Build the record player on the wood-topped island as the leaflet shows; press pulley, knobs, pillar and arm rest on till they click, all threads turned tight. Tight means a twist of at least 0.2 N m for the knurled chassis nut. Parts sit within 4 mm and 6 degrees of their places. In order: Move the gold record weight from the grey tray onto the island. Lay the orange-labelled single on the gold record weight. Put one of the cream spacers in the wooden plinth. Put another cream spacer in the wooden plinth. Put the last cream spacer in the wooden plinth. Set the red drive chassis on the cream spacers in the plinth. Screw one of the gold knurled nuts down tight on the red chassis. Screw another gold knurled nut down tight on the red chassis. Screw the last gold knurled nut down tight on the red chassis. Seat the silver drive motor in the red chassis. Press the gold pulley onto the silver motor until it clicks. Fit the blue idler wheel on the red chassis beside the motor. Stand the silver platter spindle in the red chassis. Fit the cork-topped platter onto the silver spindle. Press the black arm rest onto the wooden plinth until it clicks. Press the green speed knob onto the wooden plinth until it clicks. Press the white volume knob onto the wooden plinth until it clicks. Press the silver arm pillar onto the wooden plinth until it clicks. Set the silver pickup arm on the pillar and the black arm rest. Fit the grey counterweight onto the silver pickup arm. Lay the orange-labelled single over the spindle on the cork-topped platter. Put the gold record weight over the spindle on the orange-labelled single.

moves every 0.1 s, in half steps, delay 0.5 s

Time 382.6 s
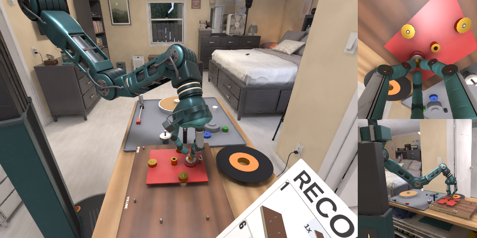C528 R508580353500600500461500592012t500488653i513507653m486508652e446546398

R500502500t500502499i497499498m502499499
R500506500t500506498i493496496m506497497
R500512500m506497496
R500512500
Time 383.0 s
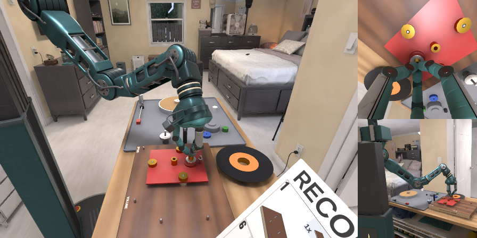C528 R508580353500600500461500592001t500493653i508505653m491505653e446546398

R500518500t500507496i491495495m507496495
R500522500t500508496m508495496
R501526502
R501530502
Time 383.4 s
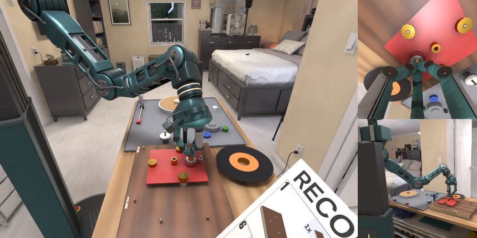C528 R508581353500600500461500592000t500493653i507504653m492504653e446546398

R501534502
R505504497501500502500m508495495
R503504498
hold
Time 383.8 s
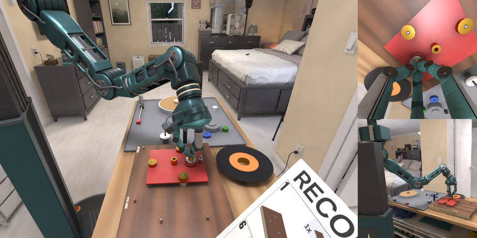C528 R508581353501600500461501592000t500494653i507504653m493504653e445546398

Rt500509496i490494495m509495495
Rt500510495i489493494m510494494
Ri488493493m511494493
R499504503t500511494i487492492m512493493
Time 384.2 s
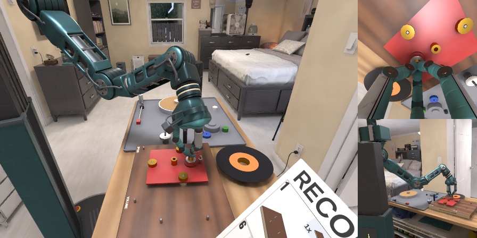C528 R508581353501600500461501592000t500494653i507504653m493504653e445546398

R499502503501500502500t500506497i493496497m505497497
Rt500505497i495497497m504498497
hold
Rt500505497i495497497
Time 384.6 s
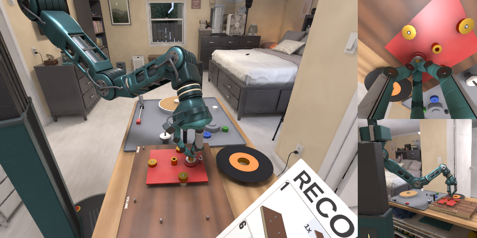C528 R508581353501600500461501592000t500494653i506504653m493504653e446546398

hold
Rt500504497i496497497
R498498501
R501476504t500497499i502501499m499501499
R503452508500502500500t500483501i514508501m488507501
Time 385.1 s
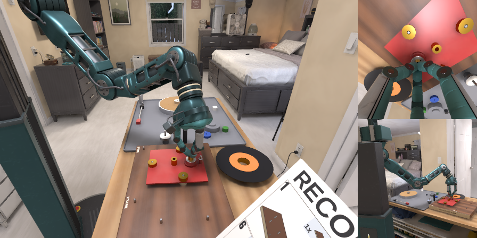C528 R508581353500600500461500592000t500493653i506504653m492504653e446546398

R510450522500506500500t500475500i522513500m480512500
R513470542500512500500t500477500i521512501m480511501
R525494573498520501500i513508500
R534514600498526501500
R540528617501532502500t500499500m498501500
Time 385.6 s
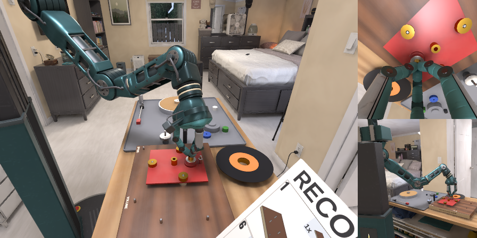C528 R508580354500600500462500592000t500492652i507504652m492504652e446546398

R543534625501534502500i500500499
R543540625500534500500
R542544624500534500500t500501500i499499500
R536550611500532500500
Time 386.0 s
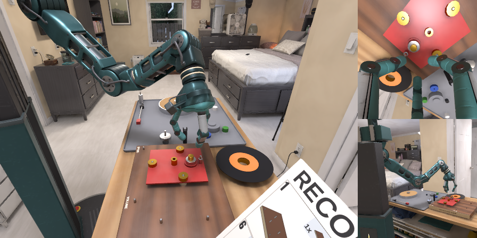C528 R511573362500600500469500595049t500467653i528516653m473516653e450544402

R533552596500526500500
R521552568502518499500
R515546540502512499500
R506530516
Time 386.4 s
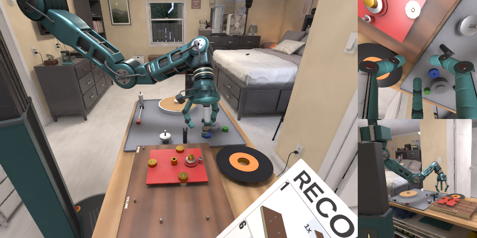C528 R518579383499600500489500599052t500466653i530517652m471517653e456541415

hold
hold
R498500501
hold
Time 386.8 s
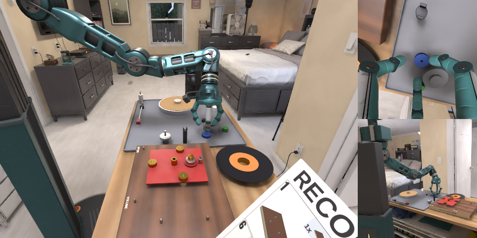C528 R526590406499600500511501599051t500466653i529517653m471517653e463533425

R500502500i499499500m501499500
R501512497500504500500t500501500
R501524494500510500500
R501530494500510500500
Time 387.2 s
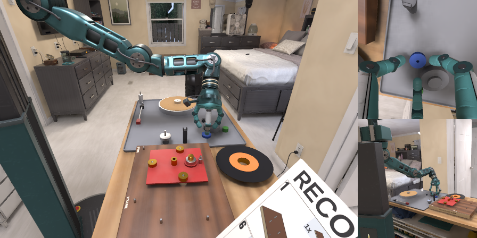C528 R527594408500600500513500599051t500466653i529517653m471517653e464531426

R501528497
R500520500
R501512502
hold
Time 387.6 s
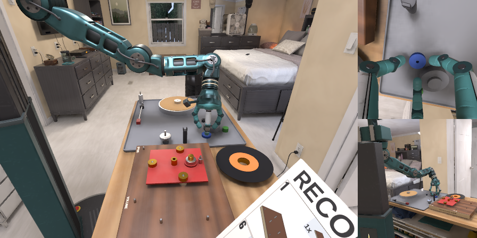C528 R527595408500600500513500599050t500466653i528516653m471517653e464531426

hold
hold
hold
Rt500499500i502501500m498501500
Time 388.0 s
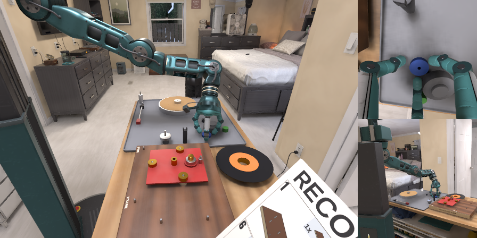C528 R527600408499600500519500598048t500467652i528516653m472516653e467525425

R498500501
hold
R500500500499502498500i502501500m498501500
hold
Ri501500500
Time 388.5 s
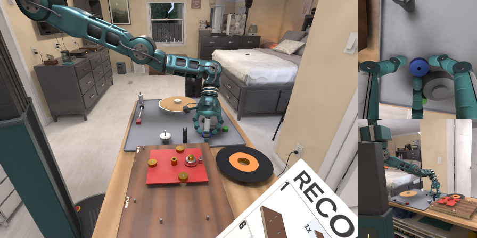C528 R527601408500600500518500598048t500467652i528516653m472516652e468524426

Rm501500500
Ri499500500
Rt500503500i498499500m502499500
Rt500505500i496498500m504498500
